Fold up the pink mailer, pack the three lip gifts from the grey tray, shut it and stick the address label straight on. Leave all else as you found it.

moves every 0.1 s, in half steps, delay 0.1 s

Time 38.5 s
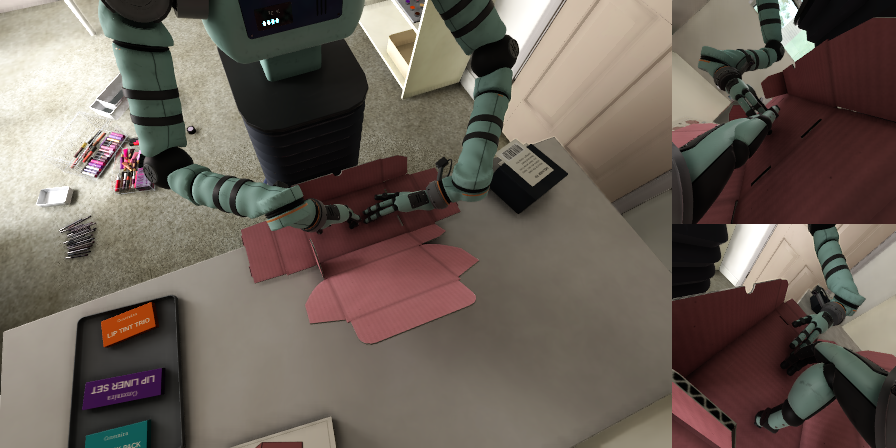C566 R500666322500600500595500530062t513502604i518576605m503577605e414634342 L536671334471596501591527530013t546413562i522381583m504393603e589616405

R501516506 L534462523503478485500m499504502
R497518503m501501501 L537464526501470485500i500499499m500487493
R497518503m501502501 L535466527501468485500m501476484
L532466523501466485500m501477483
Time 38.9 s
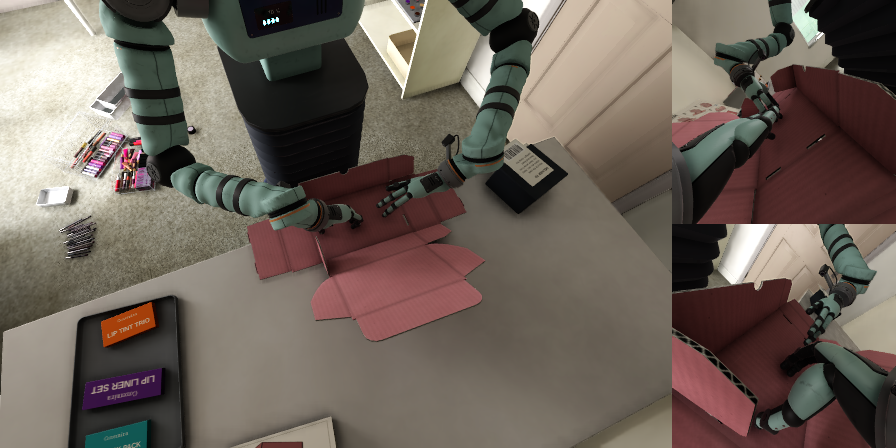C566 R501666322501600500596499529062t512501604i517575605m503575604e414634343 L544664339482598497586517549018t546413563i522380581m503386599e597608415

Rt500502501m501503502 L534466521501466485500
Rt501502501 L534466521501466487500m500494493
Rt501503501i501502501 L535466518504466489500
L539468516506464490500
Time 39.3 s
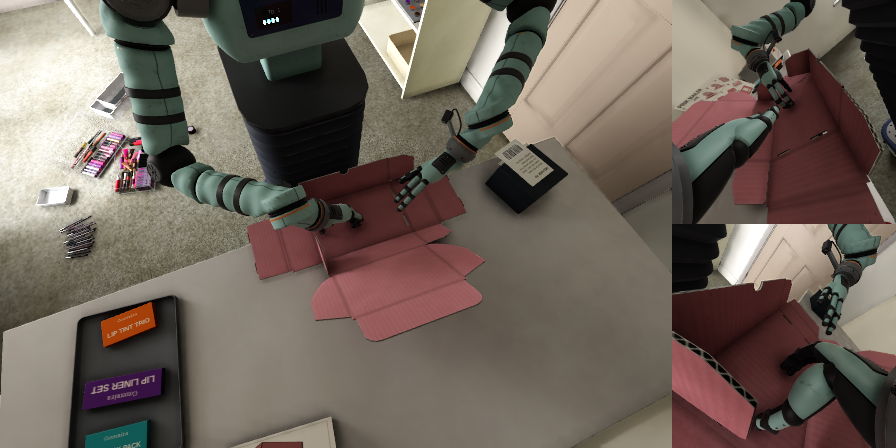C566 R501666322501600500596499530063t512500604i518576605m503576605e414634343 L552657344493600495571509570024t546413562i522380581m504372586e603598424

R494520499i500502500m501503501 L538470512508466492500
Rt501504500i500502500m501502501 L535470510507468494500
Ri499500500m500499501 L530474507507472494500
Rt501508500i500496500m500497500 L522480505505480497500
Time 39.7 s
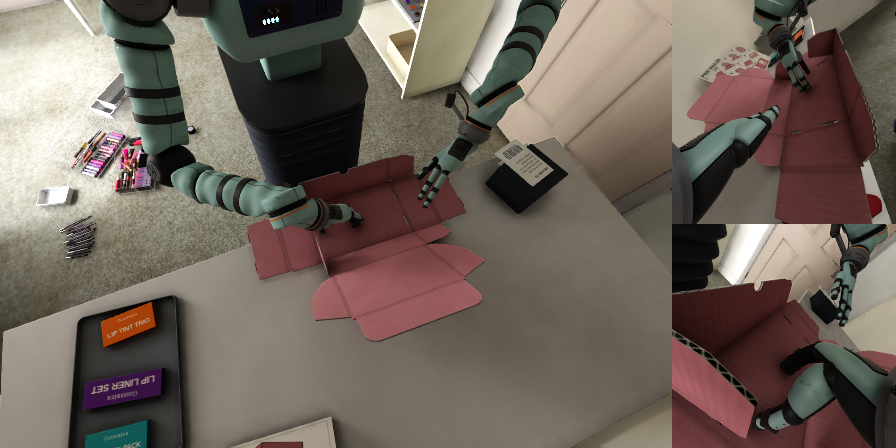C566 R501666322501600500596499530063t512501604i518576606m503577605e414634343 L560651346499600499552501585025t546413562i522380581m504372585e606590429

Rt501512501i500494500m500496500 L513488501503490497500
Rt501510501 L502496500502496500500
Rt501508501i500496501m500497501
Rt501507500i500497500m500498500 L498498500
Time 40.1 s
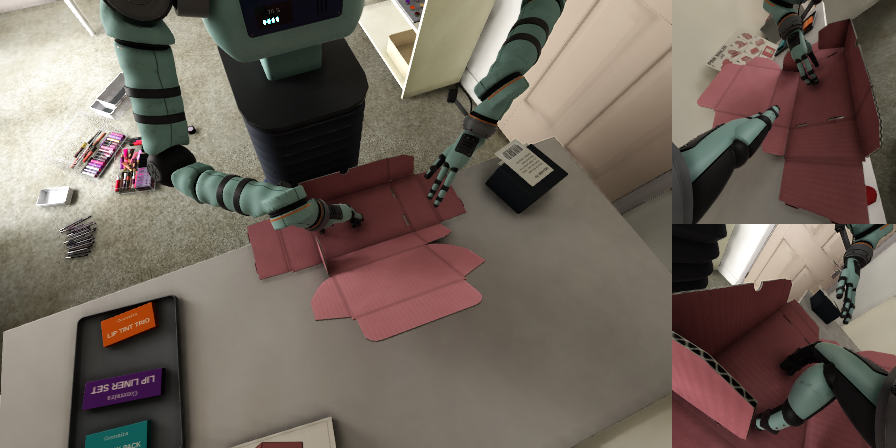C566 R501666322501600500595499530063t512500604i518576605m503576605e414634343 L562650347499600500548500588025t546413562i522380581m504372585e606589429

Rt501506500i500498500 Lt501500500
Lt511508505i499504505m500502503
Rt501506501m500499501 Lt519530519i498512512m500512511
Lt510555533i496525519m500523515
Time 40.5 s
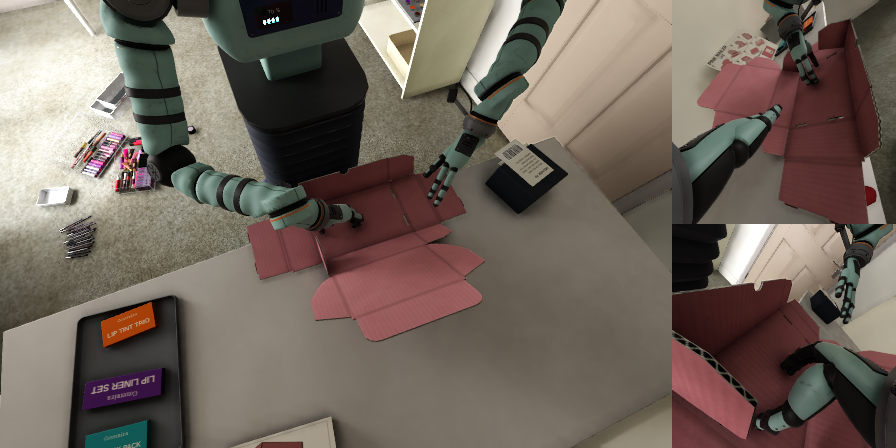C566 R501666322501600500595499530063t512500604i518576605m503577604e414634343 L562650347500600500548500588029t556421568i521384586m504375589e606589430

Lt480574537i496525517m500527514
Lt455571525m500527510
Lt455548510i499510505
Lt474524500
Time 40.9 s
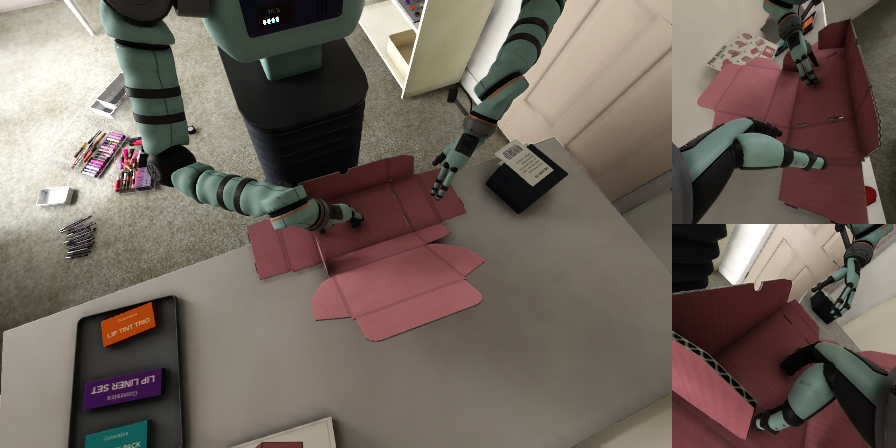C566 R501666322501600500595499530063t512500604i518576605m503577604e414634342 L562650347500600500548500588080t527500606i518408603m504407605e606589430

Lt491512497
R492518500 Lt494505499
R485518495500498502500t501505501i500499501
R475518491500494502500t501504501
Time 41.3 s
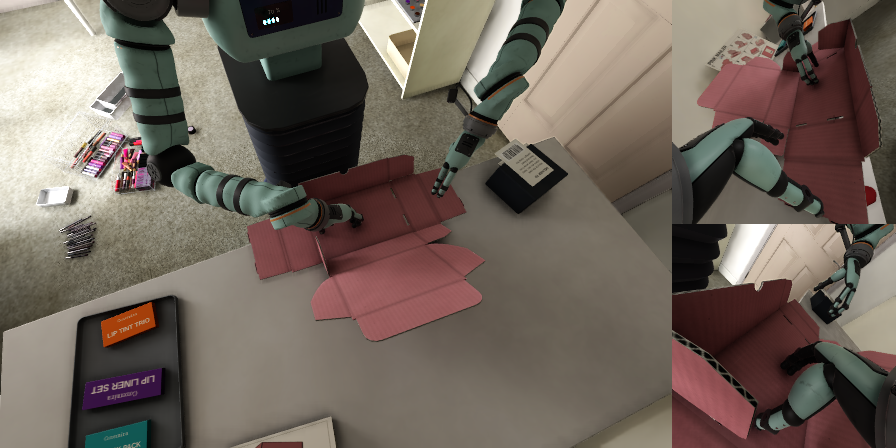C566 R500666322501600500595499530062t512502605i518576605m503578605e414634342 L562650347499600500548500588081t515510603i518411604m504410606e606589430

R467520489500494502500t500502500i500499500 Lt498500500
R463520490500496500500t500501500i500497500
R463520490
R467518491t500494500i500498500
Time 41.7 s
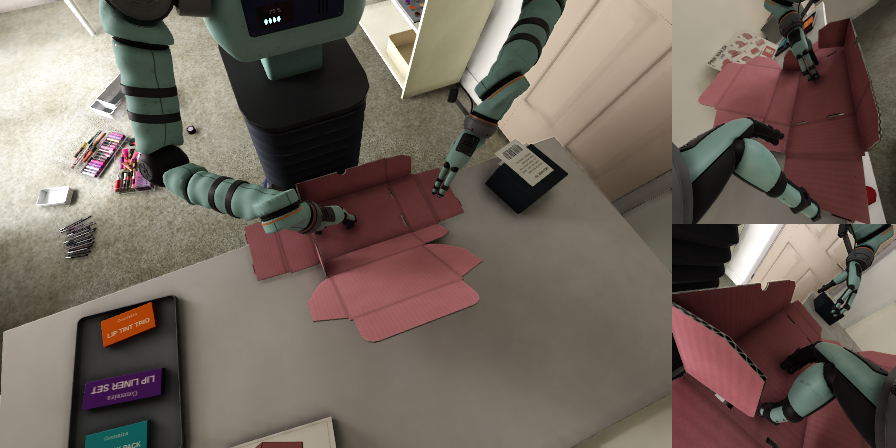C566 R495666321500600499594500533053t513513604i518576605m503580605e410633342 L562650347499600500548500588081t513511603i518411604m504410606e606589430

R480510494i500499500
R491498498t500491500
R498488500e504500499
R505482503i500501500m500498500e509500496
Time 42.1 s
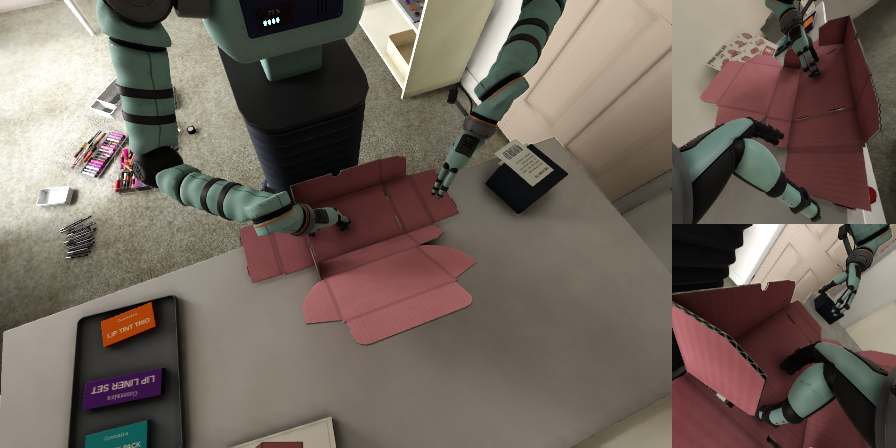C566 R493665320500600500594500533057t513506604i518575605m503576605e408632341 L562650346499600501548500588081t512511603i518411604m504410606e606589430

R517484510500502500500t500497500i500502500e518500496
R526492514m500501500
R516496508500502500500i500501500
hold
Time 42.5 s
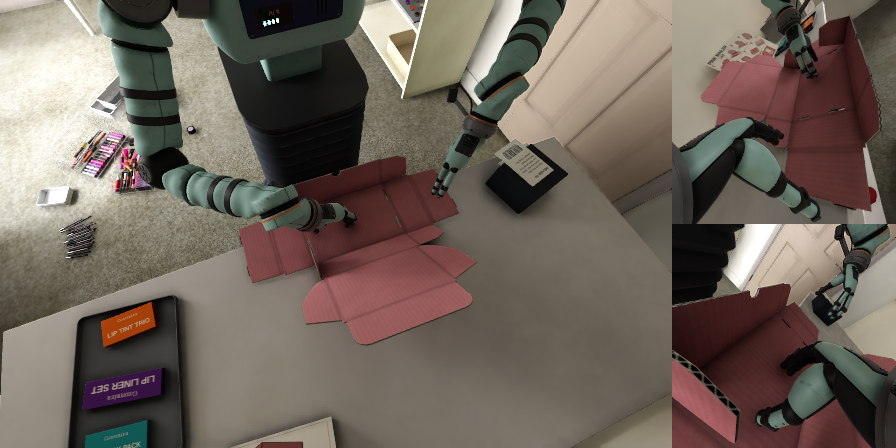C566 R498663322500600500595500532061t513503604i518576605m503576605e412633341 L562650347499600501548500588081t512511603i518411604m504410606e606589430

hold
R507498504500502500500
R517498510500506500500
R521498511500508498500
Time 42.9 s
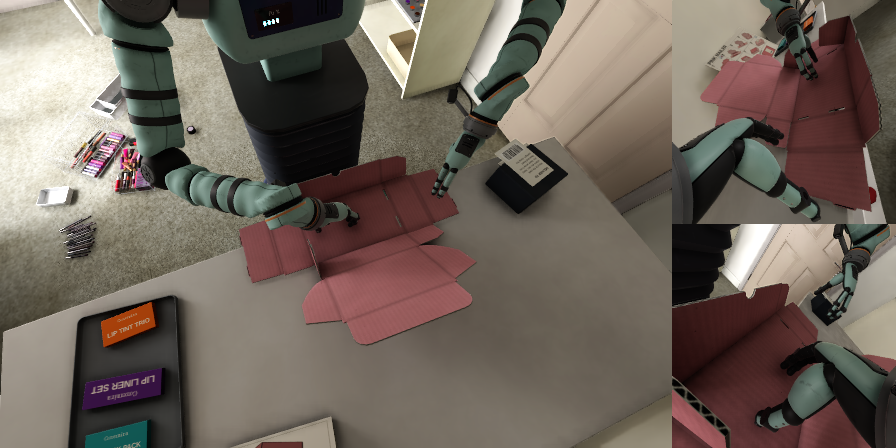C566 R500663323499600500595500530061t513503604i518576605m503577605e413633341 L562650347500600501548500588081t512511603i518411604m504410606e606589430

R521500511500506498500
R512504507
R502510501
R498514500
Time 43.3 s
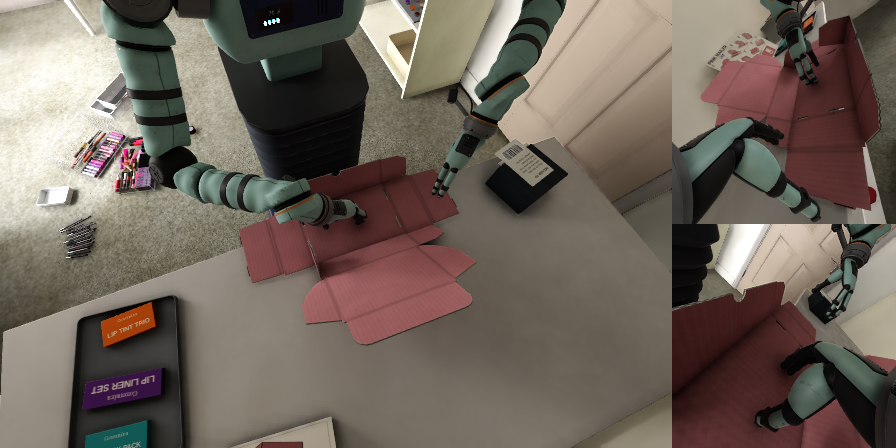C566 R503665324500600500596500527061t513503604i518576605m503577605e415634342 L562650347499600501548500588081t512511603i518411604m504410606e606589430

R496516501
R496514501
R496518501
R496520501
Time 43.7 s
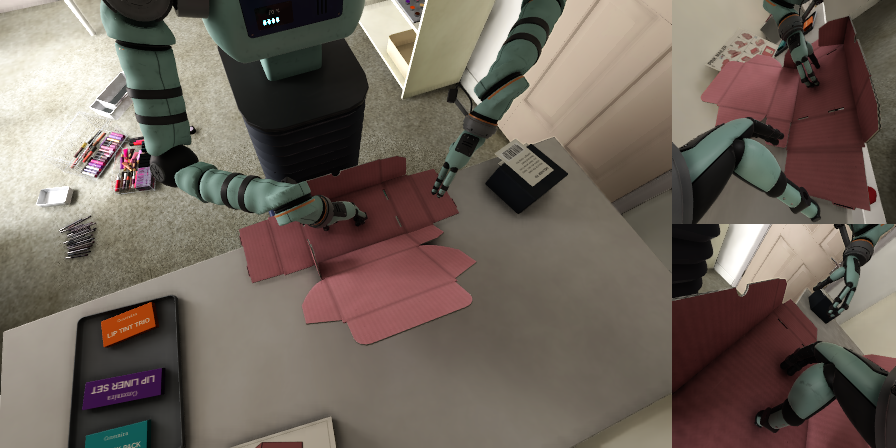C566 R503666324501600500596499527061t513502604i518576605m503576605e415634343 L562649347500600500548500588081t512511603i518411604m504410606e606589430

hold
Rm501501501
hold
L500496498t500497501i500503501m500503500
L505502485t500492501i500508501m500509499
L511508469500502500500t500488501i500511501m500512500
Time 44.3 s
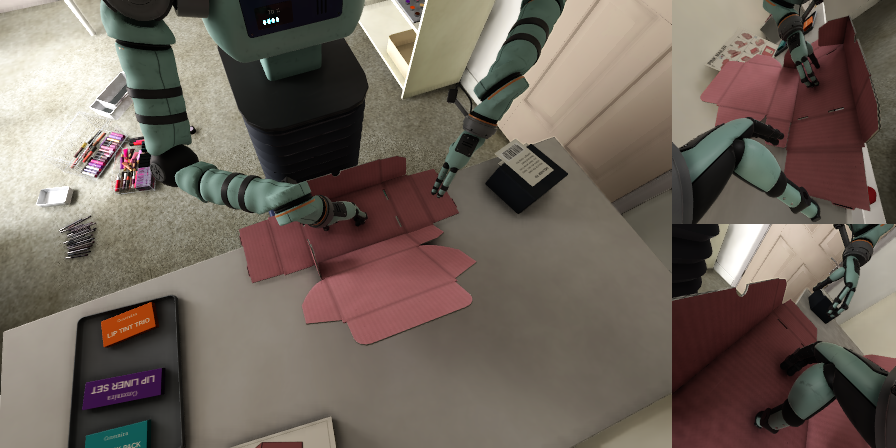C566 R503666324501600500596499527061t513502604i518576605m503576605e416634343 L562650346500600501548500588081t513509604i518412605m504411606e606590429

L520512454t500494500i500505500m500510500
Ri500501500m501502502 L524516445t500496500i500504500
L523520441500502498500t500497500m500501500
Rt500501501 L523520439t500488501i500508501m500503500
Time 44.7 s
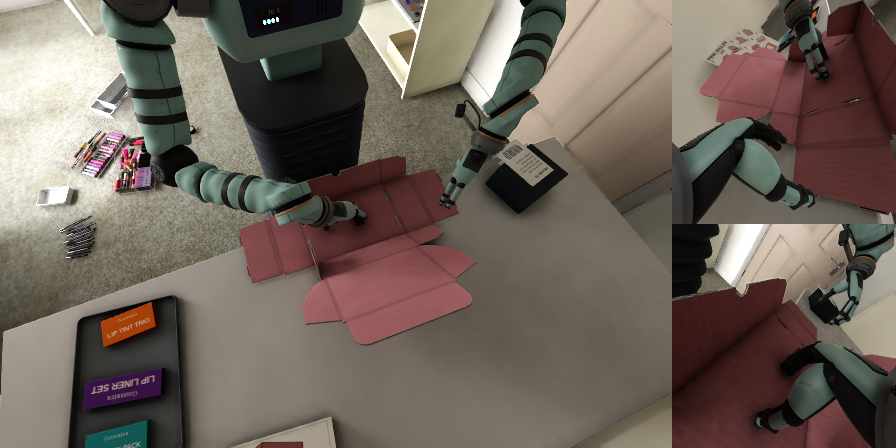C566 R503666324501600500596499527061t513502604i518576605m503576605e416634343 L567654336499600501549500587066t513500604i517421605m504423605e604594420

L521518440t500499500i500501500m500501500
Ri500501500 L515518441500502500500t500493500i500504500m500504500
R494520501500500502500 L502516448t500504500i500498500m500499500
Rm501503502 L487512456t500503500i500499500m500499500
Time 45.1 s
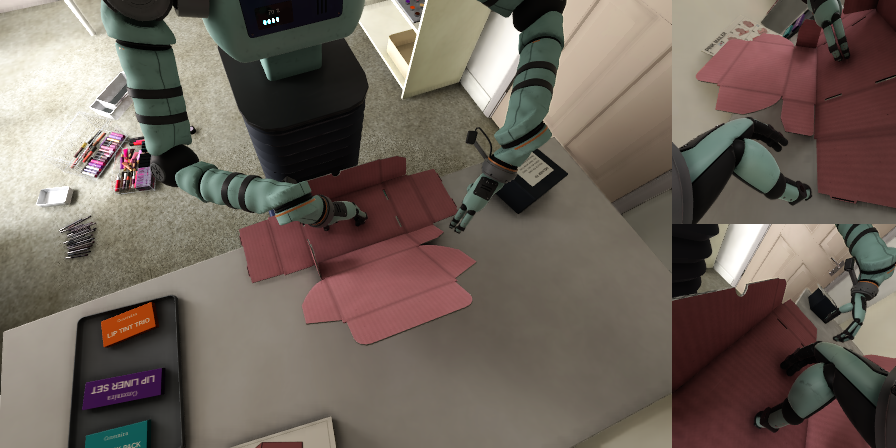C566 R503666324501600500596499527062t513502605i518577605m503575605e416634343 L571658323499600501550499586056t513494605i517426606m504425605e600600409

L475508471
Ri500499500m501504502 L469504491
L466500512
L468496528
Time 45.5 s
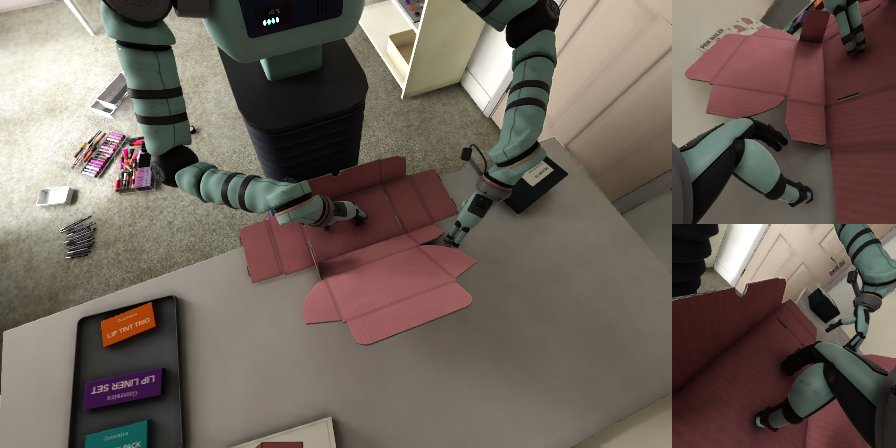C566 R503666324501600500596499527062t513502605i518577605m504576605e416634343 L566660319500600501550499586061t512497605i518424606m504424605e598602406

L472492537
L469492542500500500500
Rt500502500m501505502 L466486539i502500500
L463480533
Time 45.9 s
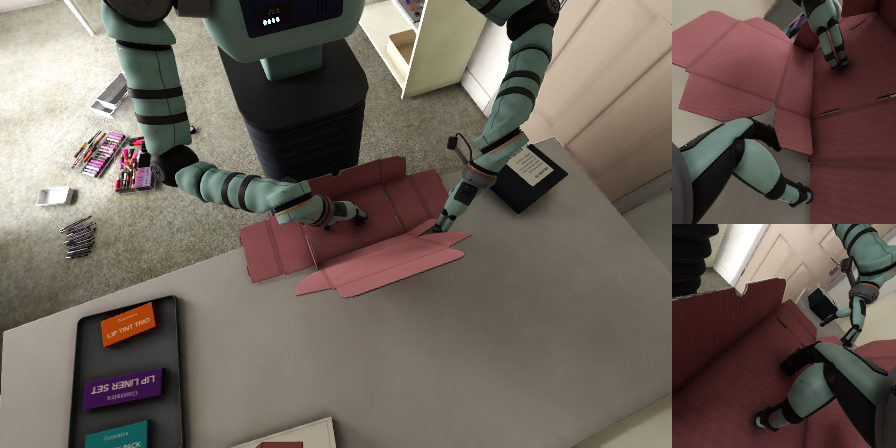C566 R503666324501600500596499527061t513502605i518576605m504575605e415634343 L559659327500600500550500587061t512497605i516424606m504424605e600601412

L454478523
Rt500502500 L448480514i502499500
L439486504i502499499
Rt500502499m500505501 L435492495
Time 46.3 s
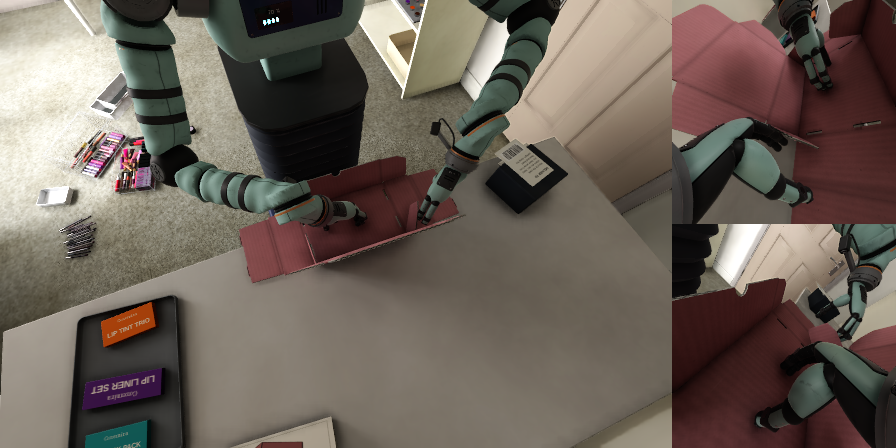C566 R503666324501600500596499527061t513502605i518576605m504576605e415635343 L549655331500600500550500587061t512497605i518424606m504424605e600602411

L437502484i501498499
Rm500505501 L443510476i500499500
L456514471i499500501
Rt500501501 L472518470
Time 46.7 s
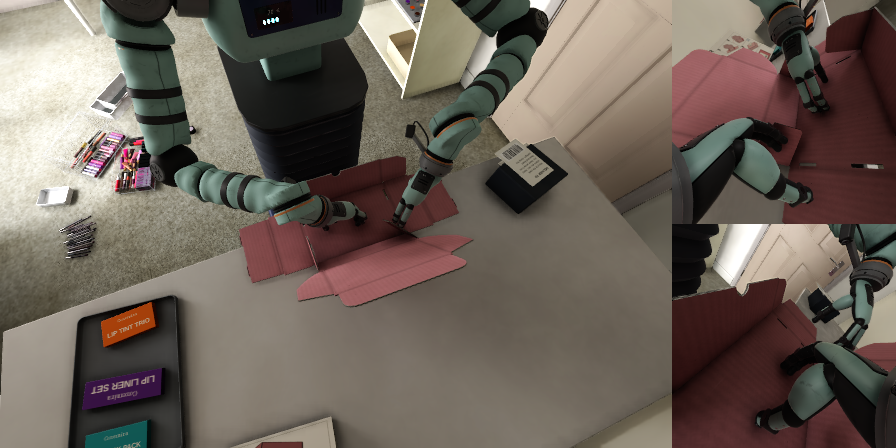C566 R503666324501600500596499527062t513503604i518577605m503577605e415635343 L537656327500600501550500587061t512497605i519423605m504424605e594608403

L484516475
L491510481
Rm501505502 L496504491m500498500
hold
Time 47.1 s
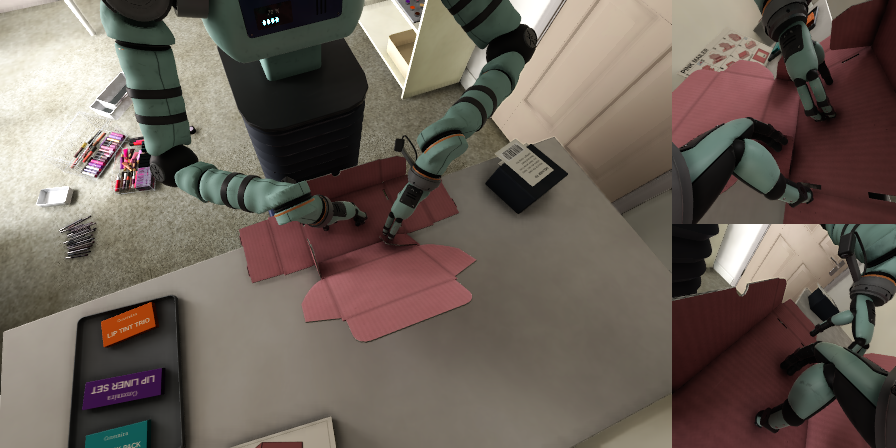C566 R503666324501600500596499527061t513502604i518576605m503576605e415634343 L533660322500600501550500587061t512497605i518424606m504424605e591610399

hold
hold
Lm499498500
L500500498
Rm500505502 L501500498
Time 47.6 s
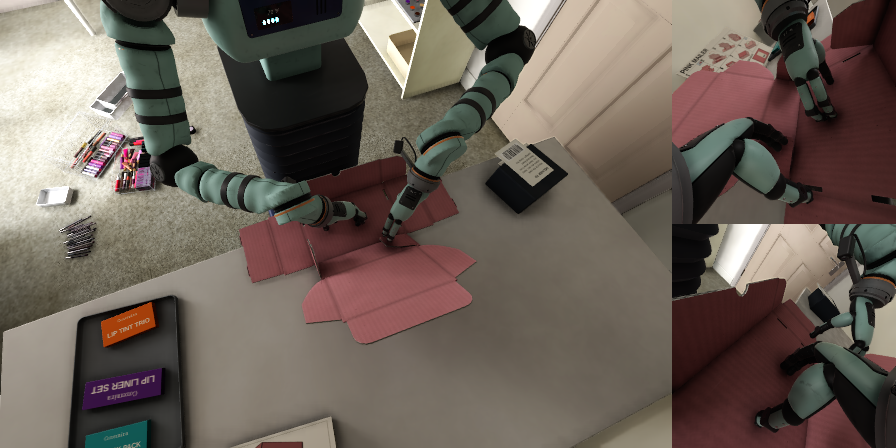C566 R503666324501600500596499527061t513503604i518576605m504576605e415634343 L533660322500600500550500587061t512497605i518424606m503423605e591611399

hold
hold
R496520501
Lm500500499
L498498509498504500500
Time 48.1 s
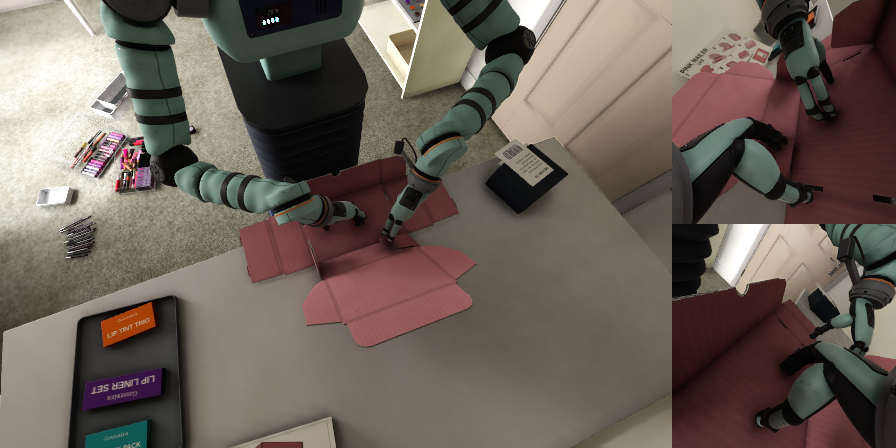C566 R503666324501600500596499527061t513502604i518576605m503576605e415634343 L534660322500600500550500587062t512497605i518424606m503423605e591611399

L496498526498512500500
Rt499500500 L494498543497518503500
L496500554495526505500m500500501
L501498557493532506500
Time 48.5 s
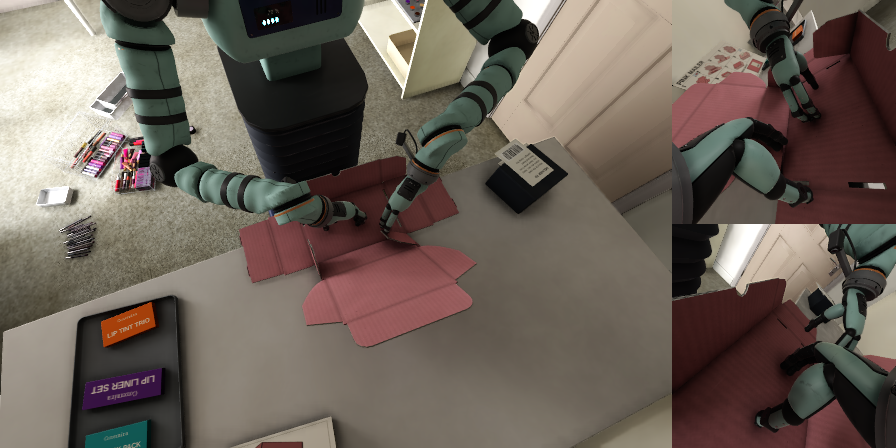C566 R503666324501600500596499527061t513502604i518576605m503576605e415634343 L532660330498600497561503579062t513497605i518424606m503423605e594609405

L509496555494534508500
L523496552496534507500
Rm501506502 L541496550496534507500e529460546
L560498552496532507500e527458553
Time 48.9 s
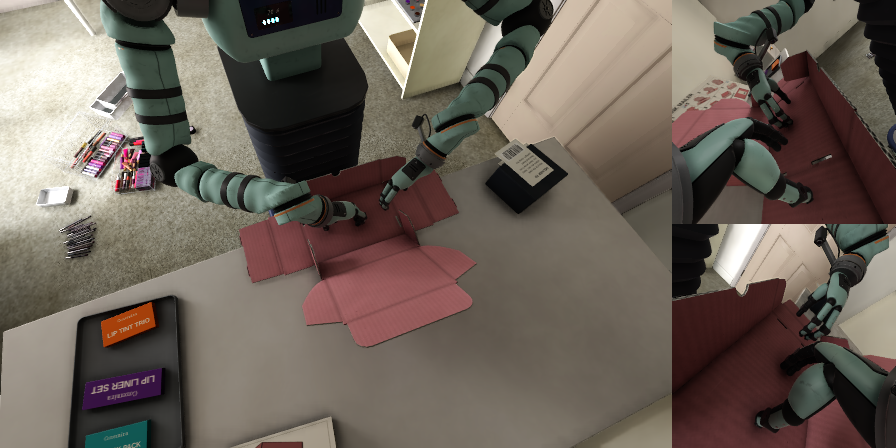C566 R503666324501600500596499527061t513502604i518576605m503576605e415634343 L537659342492599494579510560061t513497605i518424606m503423605e601602415

Rt500500501 L576500554497530507500e524460558
L581500557497528507500
Rm500506501 L577500564497526507500
L558500571499520504500
